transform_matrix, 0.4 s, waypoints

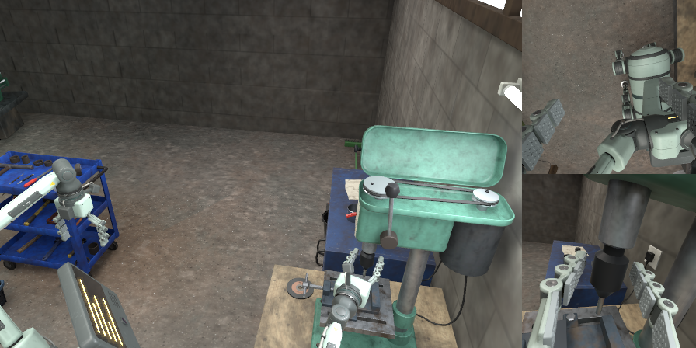R 469 -615 1241, 95 -31 0, -31 -95 0, 60. L 355 215 1259, 0 0 -100, 0 -100 0, 116. Camera -408 -487 2010, 85 18 -50, 20 -98 0
right matrix: -0.002 -0.311 0.951 0.469 0.005 -0.951 -0.311 -0.615 1.000 0.004 0.004 1.241; gripper: 0.060
left matrix: 1.000 0.000 0.000 0.355 0.000 -1.000 0.000 0.215 0.000 0.000 -1.000 1.259; gripper: 0.116

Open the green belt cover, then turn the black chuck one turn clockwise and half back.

right matrix: 0.001 -0.679 0.734 0.468 0.005 -0.734 -0.679 -0.613 1.000 0.004 0.003 1.241
left matrix: 1.000 0.000 0.000 0.355 0.000 -1.000 0.000 0.215 0.000 0.000 -1.000 1.258
